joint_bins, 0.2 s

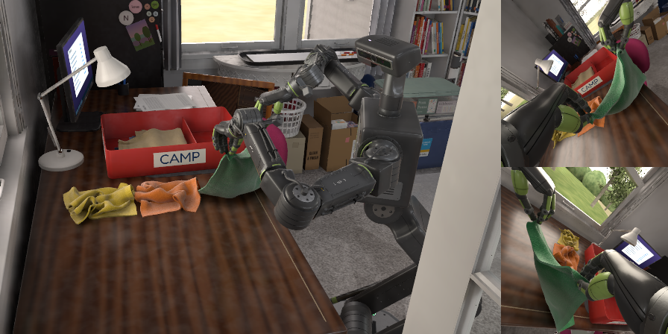R joints 117 46 -87 135 69 -82 81, 408 -93 292, 22 5 -97, 95 21 23, 1, tips 18 42 122, 21 59 126, 4 58 125, -13 52 122, -28 54 110. L joints 87 55 -65 111 96 -58 -1, 475 112 278, 15 -23 -96, -51 81 -28, 0, tips 15 -42 123, 21 -57 126, 4 -56 126, -12 -50 122, -28 -52 110. Torso joints 344. Base. Camera 184 1517 956, 14 -88 -45, -98 -18 5

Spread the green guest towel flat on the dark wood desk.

138 129 134 118 133 139 111 0 128 128 128 128 128 128 128 128 128 128 128 128 128 128 128 147 136 131 132 125 124 153 0 128 128 128 128 128 128 128 128 128 128 128 128 128 128 128 128 128 128 128
